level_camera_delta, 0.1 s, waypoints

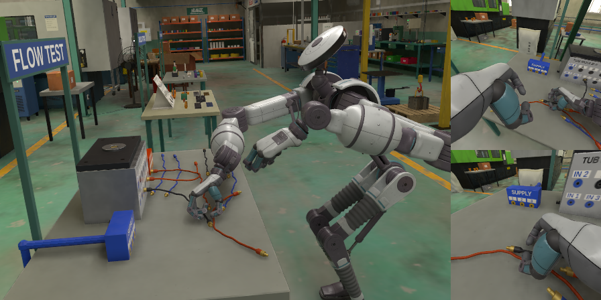R -97 657 1376, 13 84 -53, -97 1 -22, 10, tips 24 37 133, 26 79 135, 9 54 93. L 81 440 1287, -35 83 44, 77 -1 63, 9, tips 24 -37 133, 26 -80 135, 9 -54 92. Base. Camera 667, -1 28 96, 100 5 0

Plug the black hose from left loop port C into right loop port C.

R498507499500500501501t500499501i500500500m500500500 L501500500500500500501t500500500i500500500m500500500 B501501500
